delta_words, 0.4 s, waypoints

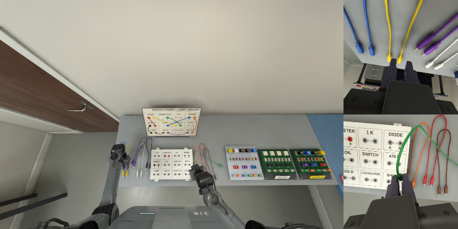R 150 855 -58, -6 98 20, 96 0 27, 10. L -353 967 -60, 0 82 -58, 100 0 1, 19. Base. Head 0 69. Camera 1016, 0 93 36, 100 0 0

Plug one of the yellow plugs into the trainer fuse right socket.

R left 65 down 22 near 2 tipaway 16 tipleft 4 close 10 L left 1 near 1 B500500500
